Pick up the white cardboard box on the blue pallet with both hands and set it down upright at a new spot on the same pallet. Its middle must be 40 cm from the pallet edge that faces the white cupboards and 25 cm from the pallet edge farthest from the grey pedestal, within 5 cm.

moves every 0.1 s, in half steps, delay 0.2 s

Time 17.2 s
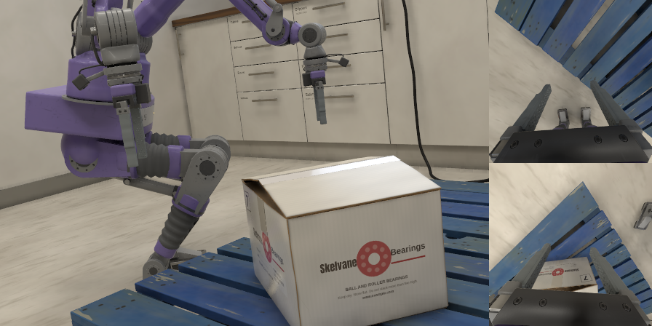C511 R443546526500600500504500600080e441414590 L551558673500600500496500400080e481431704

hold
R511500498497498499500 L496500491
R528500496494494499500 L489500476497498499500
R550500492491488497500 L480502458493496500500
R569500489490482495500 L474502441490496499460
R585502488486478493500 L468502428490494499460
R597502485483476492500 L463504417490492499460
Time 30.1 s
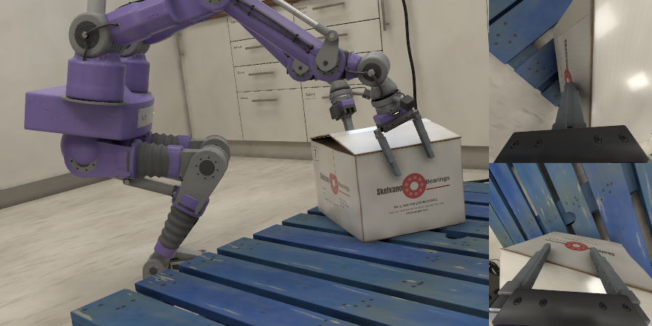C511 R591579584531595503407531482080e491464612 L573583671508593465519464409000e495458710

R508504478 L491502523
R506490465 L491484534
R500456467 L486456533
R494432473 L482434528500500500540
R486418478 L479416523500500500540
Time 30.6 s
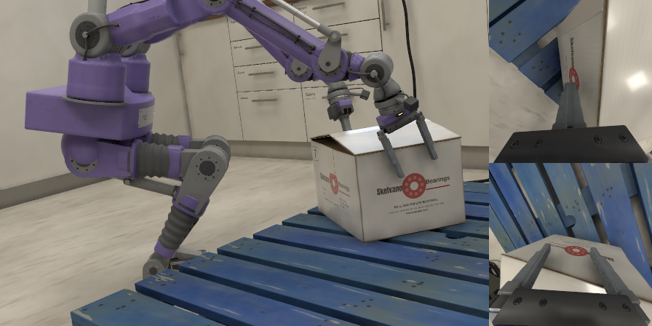C511 R592578579531595503407531481080e491464610 L571581676508593464519463409000e494452713

R480410484 L474408519500500500540
R474408486 L467408519500500500540
R470410483 L464410521500500500540
R469418485 L462418522500500500540
R471428485 L465430520498500501540
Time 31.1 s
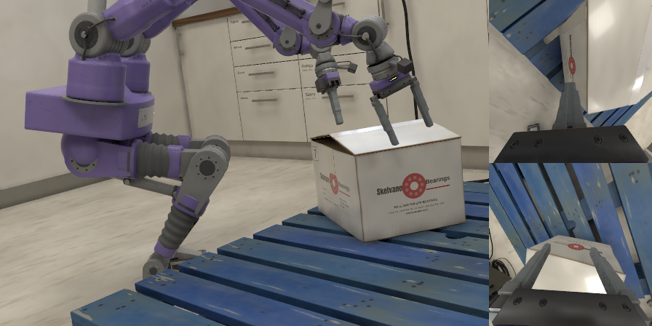C511 R587554574531595503407531481080e484444610 L564557682508593464519463409008e484430717

R477444486 L472446516498500501540
R485462491 L480462510500500500536
R492482495 L489482505
L497496502
R500500500
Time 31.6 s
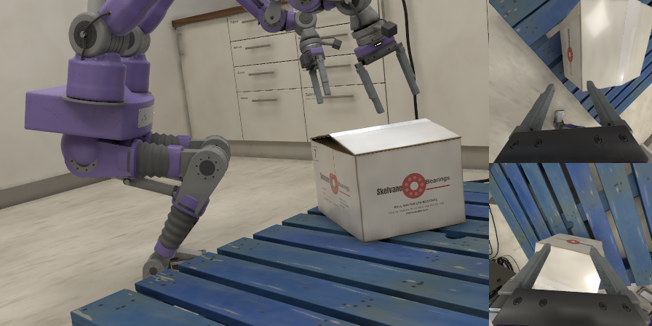C511 R580539571531595503407531481080e478433611 L556542687508593463519462409079e474419719

hold
hold
hold
hold
hold
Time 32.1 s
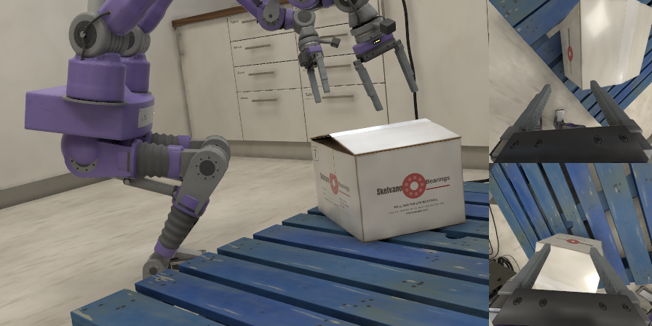C511 R580539571531595503407531481080e478433611 L556542687508593463519462409080e474419719

hold
hold
hold
hold
hold
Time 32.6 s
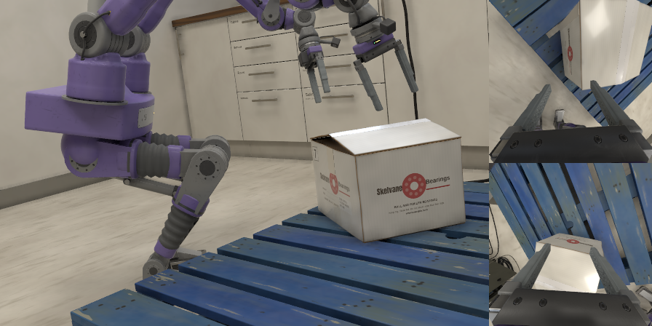C511 R580539571531595503407531481080e478433611 L556542687508593463519462409080e474419719

done
